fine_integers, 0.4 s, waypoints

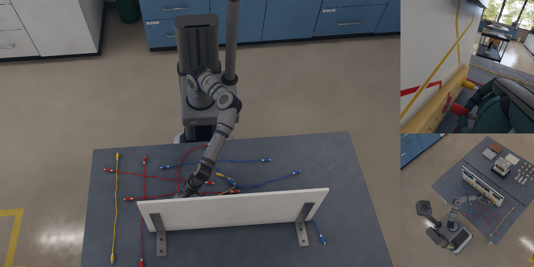R 659 -114 66, 52 0 -86, 0 -100 0, 3, tips 15 27 90, 15 48 92, 5 38 53. Base. Camera 1232 -1 1574, -54 -1 -84, 4 100 -3
65941,-11424,6642,-30251,-42,-8447,302,1535,2729,9042,1544,4823,9162,544,3760,5294,0,0,0

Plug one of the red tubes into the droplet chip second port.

66170,-11357,6651,-30225,185,-8663,0,1601,3685,8579,1738,3927,8661,540,3763,5330,-7,-31,0
